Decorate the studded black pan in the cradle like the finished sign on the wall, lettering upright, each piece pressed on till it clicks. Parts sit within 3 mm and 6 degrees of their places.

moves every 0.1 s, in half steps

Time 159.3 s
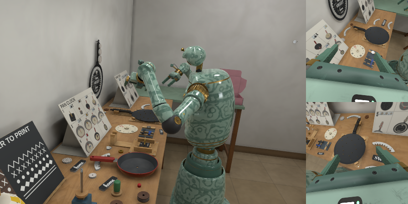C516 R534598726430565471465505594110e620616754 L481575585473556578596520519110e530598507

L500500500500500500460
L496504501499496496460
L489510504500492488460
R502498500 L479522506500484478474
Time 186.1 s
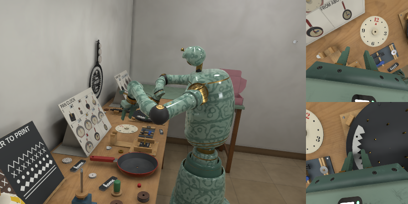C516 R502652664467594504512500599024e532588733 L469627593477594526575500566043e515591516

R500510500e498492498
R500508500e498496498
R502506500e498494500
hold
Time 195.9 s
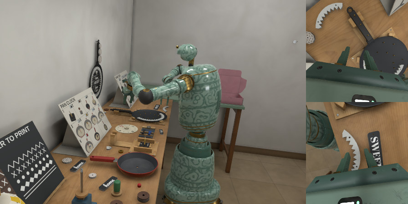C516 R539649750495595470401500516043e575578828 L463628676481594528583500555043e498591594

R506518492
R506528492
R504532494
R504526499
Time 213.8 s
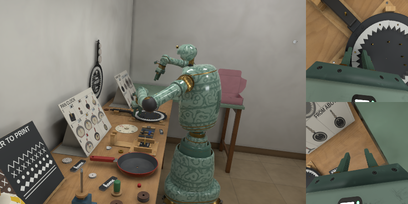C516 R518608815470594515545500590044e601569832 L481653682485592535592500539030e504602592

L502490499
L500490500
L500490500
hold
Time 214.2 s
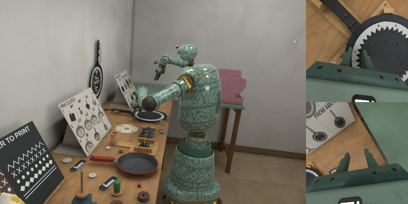C516 R518608815470594515545500590044e601569832 L481651682485592535592500539030e503601592

hold
hold
L499498522500500500470
L495498544
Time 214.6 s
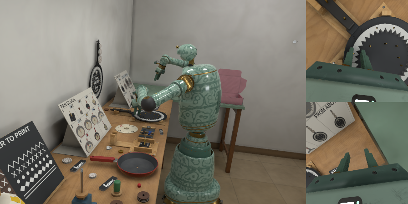C516 R518608814470594515545500590044e601569832 L481651685485592535592500539006e502602593

L492500556
L493500553
L497498539
L498500524
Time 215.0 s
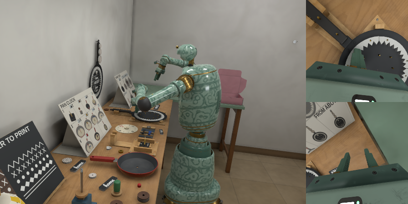C516 R518608815470594515545500590044e601569832 L479651695485592535592500539000e496606604

L500500511
L501502504
L500508500
L500510500
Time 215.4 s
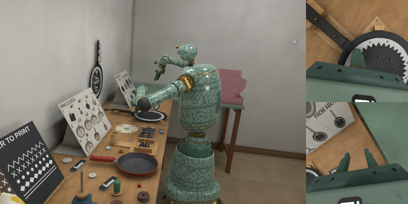C516 R518608815470594515544500590044e601569832 L479652696485592535592500539000e496607605

L502506499
hold
hold
L500506500
L501512502
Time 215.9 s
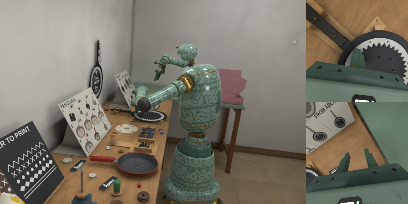C516 R518608815469594515545500590044e601569832 L479653696485592535592500539000e496607605

L501516502
L499522503
hold
hold
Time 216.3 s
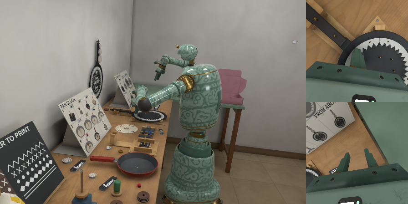C516 R518607814469594515544500590044e601569832 L479653696484592535592501539000e496607605

L501512502
L502504499
L502502499
hold
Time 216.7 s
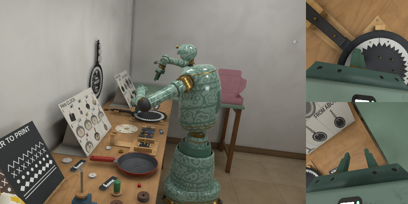C516 R518608815470594515545500590044e601569832 L479653696485592535592500539000e496607605

hold
hold
L501486502500500500540
L504468505500502500540
L516446522500510500540
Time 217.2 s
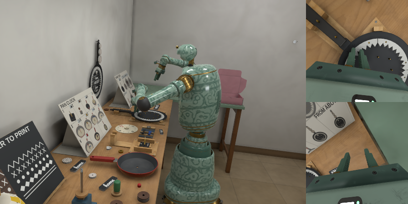C516 R518608815470594515545500590044e601569832 L479651697485592535592500539012e495606606

L532436542497516499517
L547452566497520499500
L559474583497522499500
L564490590497522499500
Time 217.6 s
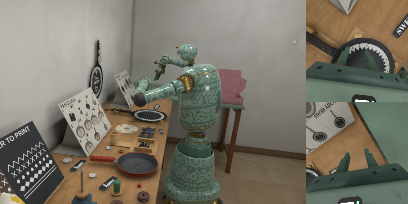C516 R518608815470594515545500590044e601569832 L489640710491593535597500525044e488603620

L564496590497522499500
L564498590497522499500
L566500591498522501500
L566500591500522500500e506506608
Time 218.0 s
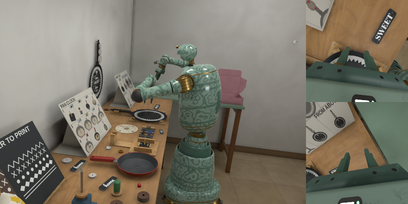C516 R518608815470594515545500590044e601569832 L503639731497594534600500508044e484603644

L564500592499522498500e514504605
L564502590497522499500e522500605
L563508588498522501500
L554522574500520500500
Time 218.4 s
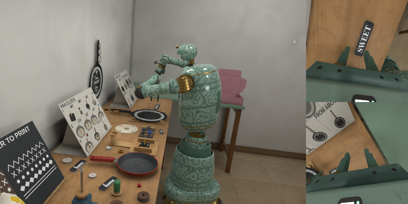C516 R518608815470594515545500590044e601569832 L517641750503595532600500492044e489603667

L542536557500516500500
L522536532500510500500e514506529
L508530512502506499500e503500508
L503516501502504499500
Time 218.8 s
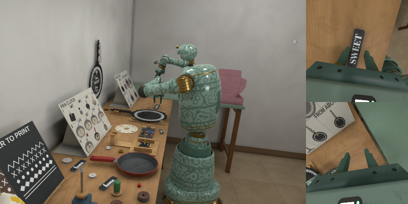C516 R518608815470594515545500590044e601569832 L523648759505595531598500483044e493604676

hold
hold
hold
hold
L498510501500500500512
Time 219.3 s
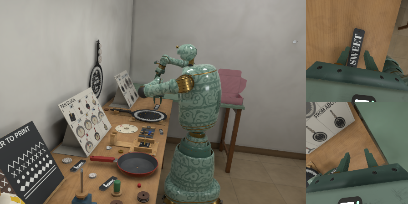C516 R518608815470594515545500590044e601569832 L523649759506595531598500482044e493604675

L496522501
L496530501
L498532501
L500526500
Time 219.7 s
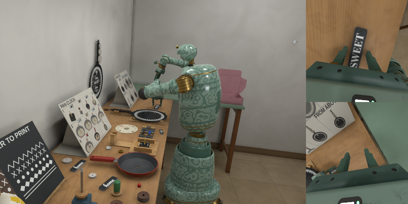C516 R518608815470594515545500590044e601569832 L522655759506595531598500482056e494607675

L500518500
hold
hold
hold
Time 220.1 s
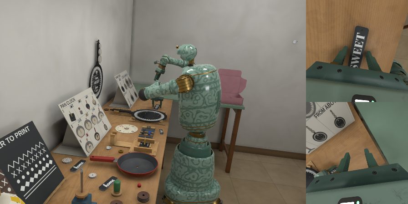C516 R518608815470594515545500590044e601569832 L522657759506595531598500482056e494609674

L502498499500498500476
hold
hold
hold
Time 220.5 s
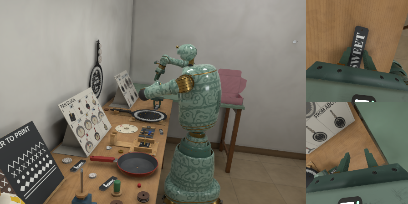C516 R518608815470594515545500590044e601569832 L522657759505595531598500483037e494609675

L499492498
L499478498
L499454490
L495430474
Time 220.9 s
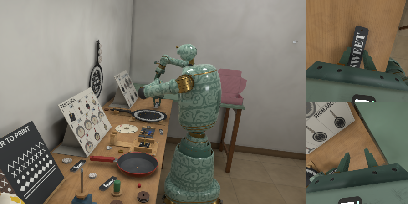C516 R518608815470594515544500590044e601569832 L522650758505595531598500483037e493606674

L489428451500498500500
L481446424e469478437
L477468404500498500500
L476488396
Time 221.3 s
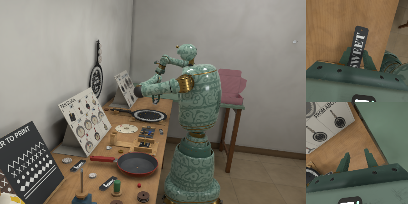C516 R518608815470594515544500590044e601569832 L518640741505595532599501484037e486600661

L475498394
L475500394497498499500
L475500394
L475500394498498501500
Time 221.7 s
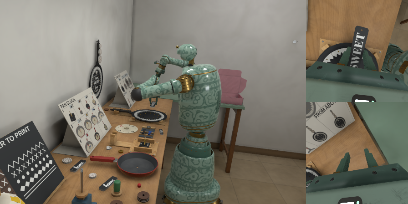C516 R518608815470594515544500590044e601569832 L512639718504595532599500485037e484599637

L475504394498498501500
L475510394
L479522406
L484538425498498501500
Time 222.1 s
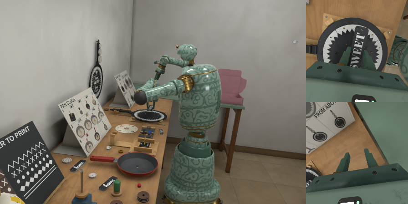C516 R518608815469594515544500590044e601569832 L507643697504595532599500486037e490598611

L489544451
L496536478500498500500
L500522494
hold
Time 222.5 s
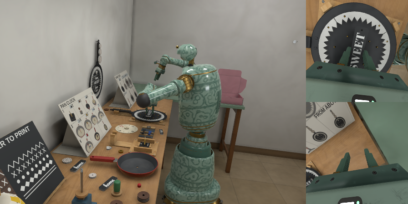C516 R518608815470594515545500590044e601569832 L506650692504595531599500488037e494600603

hold
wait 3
L499504498500500500490
L497510499
L500512500
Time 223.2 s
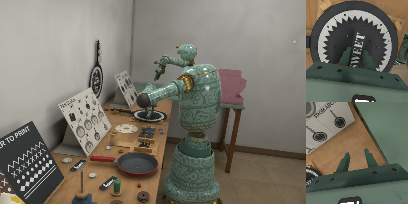C516 R518608815470594515544500590044e601569832 L506651692504595531599500488036e495600603

L500510500
L500510500
L500508500
L500508500
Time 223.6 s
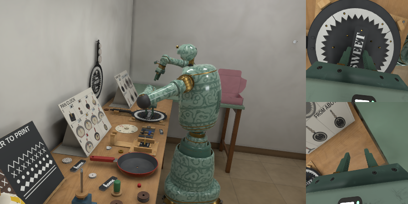C516 R518608815470594515544500590044e601569832 L506653692504595531599500488036e495601603

L500508500
L502506499
hold
hold
L500506500
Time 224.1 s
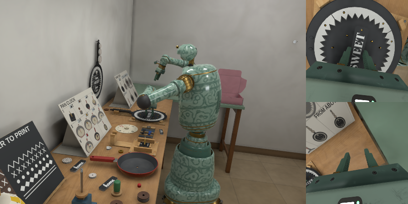C516 R518608815470594515545500590044e601569832 L506654692504595531599500488036e495602603

L501512502
L501516502
L501522502
hold
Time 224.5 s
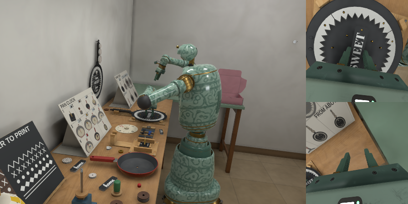C516 R518607814469594515544500590044e601569832 L506655692503595532599501488037e496602603

hold
L501508502
L500500500
L500496500
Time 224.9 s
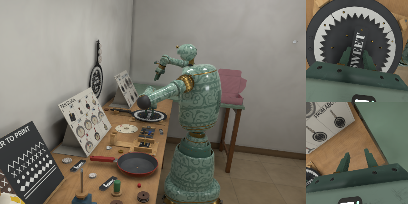C516 R518608815470594515545500590044e601569832 L506655692503595532599501488037e495602603

L500494500
hold
L500494500
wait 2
L500496500500500500533
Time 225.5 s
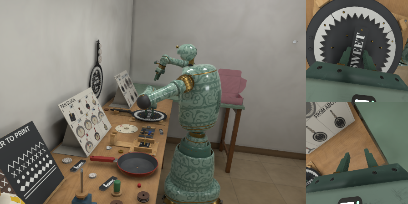C516 R518608815470594515545500590044e601569832 L506655692504595531599500488037e495602603

hold
hold
hold
L502498499
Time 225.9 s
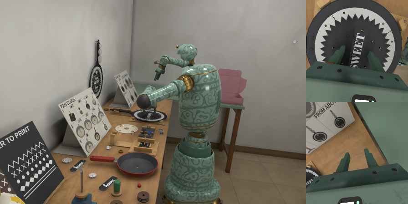C516 R518608815470594515545500590044e601569832 L505654692504595531599500488070e495602603

L502486499
L499470498
L490450491
L478436480
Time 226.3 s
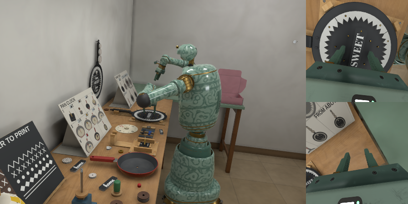C516 R518608815470594515545500590044e601569832 L505649692504595531599500488070e494599602

L456448467
L440468456
L436486453
L442496457
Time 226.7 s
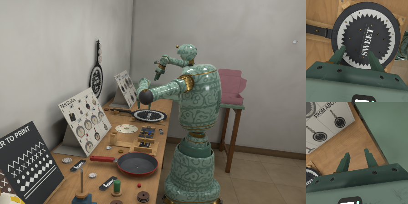C516 R518608815470594515544500590044e601569832 L493640683504595531599500488070e499591594

L460500470
L476500481
hold
hold
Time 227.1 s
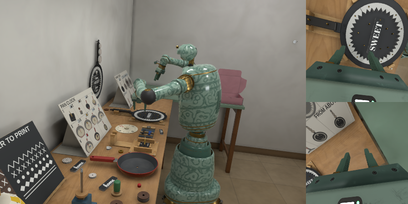C516 R518608815470594515545500590044e601569832 L487640678504595531599500488070e501590590

hold
hold
hold
B498504500
B495511500
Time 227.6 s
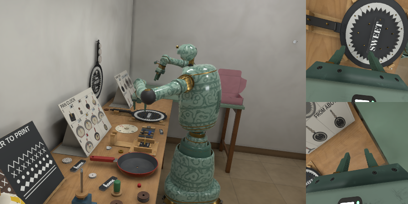C516 R518608814470594515544500590044e601569832 L487640678504595531599500488070e501590590

B491519500
B487526500
B484532499
B481537499
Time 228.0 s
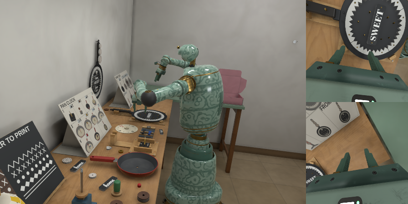C516 R519608802470594515545500590044e602569820 L488640666504595531599500488070e502590578

B479541500
B478545500
B477547499
L499500498 B476547499
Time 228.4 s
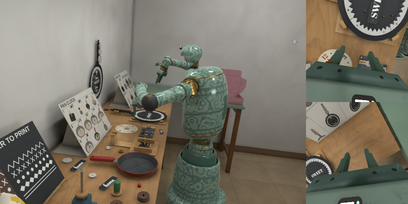C516 R521608781470594515545500589044e604569798 L490640644504595531599500487070e504590556

B477546500
B478544500
B480541500
B482536500
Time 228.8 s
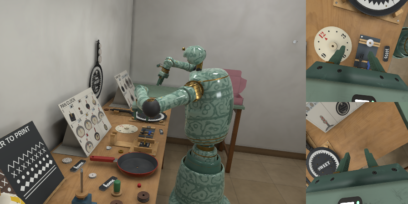C516 R523608761470594515545500589044e606569776 L491640624504595531599500487070e506590535

B484531500
B487525499
B491518499
B495510500
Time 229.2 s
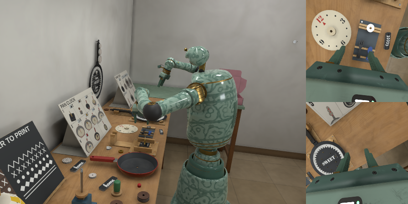C516 R525607746470594515545500589044e608569764 L493640609504595532599500487070e507590522

hold
hold
hold
hold
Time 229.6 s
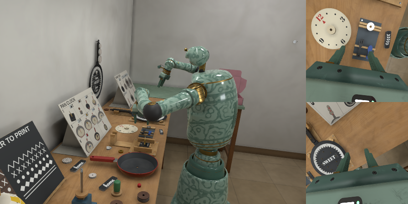C516 R525608746470594515545500589044e608569763 L493640609504595531599500487070e507590521

hold
hold
L493498488500496500540
L484498472500490500500
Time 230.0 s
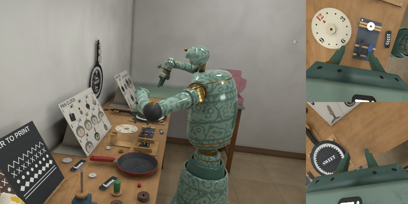C516 R525608746470594515545500589044e608569763 L492640608503595531599500488071e508590520

L471494444500480500500
L463486422500470500500
L461478410502466499500
L460476406503466501500
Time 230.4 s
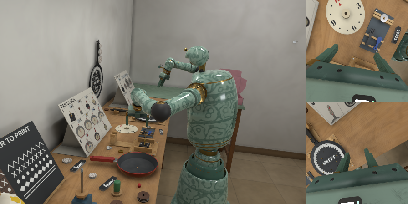C516 R525608745470594515545500589044e608569763 L485637592497595532600500509110e518584510

L457474405500464500500
L454474406500462500500
L450482408500464500500
L446492409500464500500
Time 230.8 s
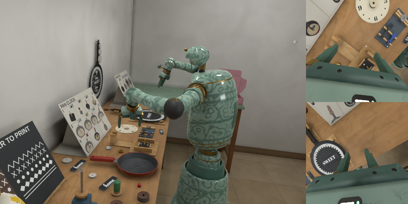C516 R525608746470594515545500589044e608569763 L474632571488594531593500536110e531577502

L440504411500464500500
L435510413501466502500
L435514415499468503500
L436514417499468503500
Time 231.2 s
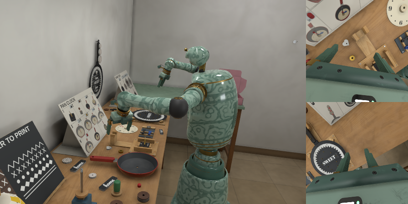C516 R525608745470594515545500589044e608569763 L461633552480594528581500559110e534576501

L433514416501468502500
L433514416501470502500
L433516416498470501500
L432514418498470501500
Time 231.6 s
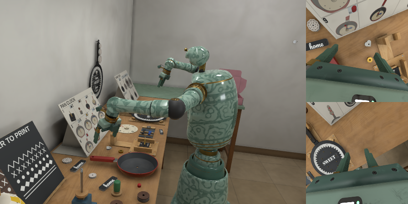C516 R525608745470594515545500589044e608569763 L446637533474594523565500576110e530578502

L430514419499468503500
L430514417499468503500
L430514417499468503500e446520534
L434518422501470502500
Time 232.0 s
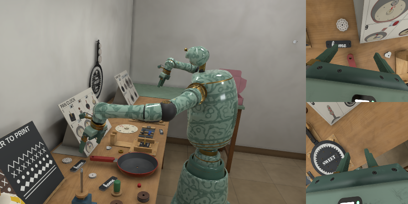C516 R525608745470594515545500589044e608569763 L431640514469594516545499589110e520583508

L444528433499472503500
L458542449499476503500
L475538471498482501500
L490526491498490501500
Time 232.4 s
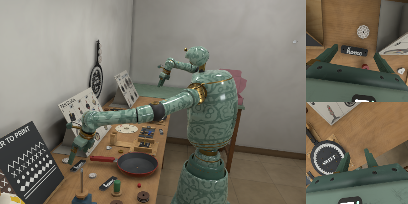C516 R525608745470594515545500589044e608569763 L422647502466593511528499596110e510588518

L497512499
hold
L499500503
hold
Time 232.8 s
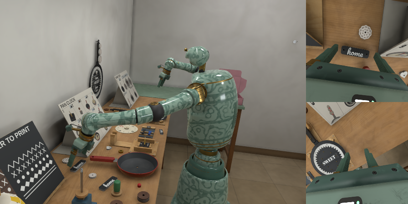C516 R525608745470594515545500589044e608569763 L422649502465593510526500596110e510589518

hold
hold
L504508499500498500500
L505518496
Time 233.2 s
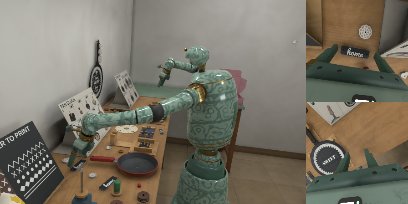C516 R525608746470594515545500589044e608569763 L422650502465593509526500597110e510589518

L505526496500498500500
L504530499
L502524499
L502514499
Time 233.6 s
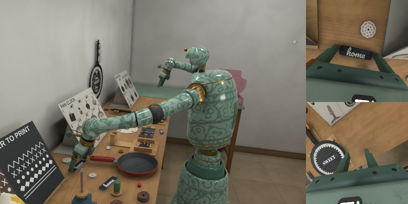C516 R525608745470594515545500589044e608569763 L422656502465593509525500597110e509592519

L502506499
hold
hold
L500500500500500500485
hold
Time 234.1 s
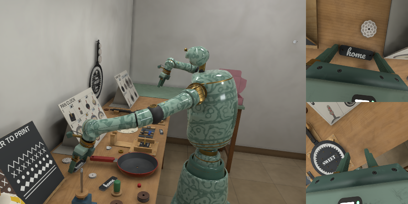C516 R525608745470594515545500589044e608569763 L422657501465593509525500597108e509592519

hold
hold
L500496500
L500488500
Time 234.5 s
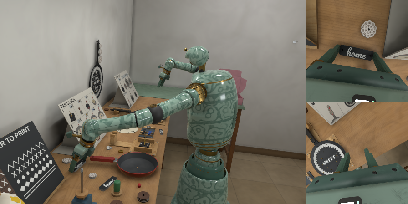C516 R525608745470594515545500589044e608569763 L422656502465593509525500597099e509592519

L500474500
L496450501500498500500
L493430505
L510426522
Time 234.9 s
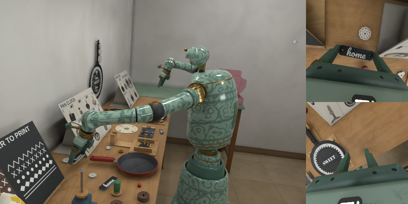C516 R525608746470594515545500589044e608569763 L422644503465593509524500597099e510588518

L530436547500498500500
L541460572
L538482593500498500500
L529494604
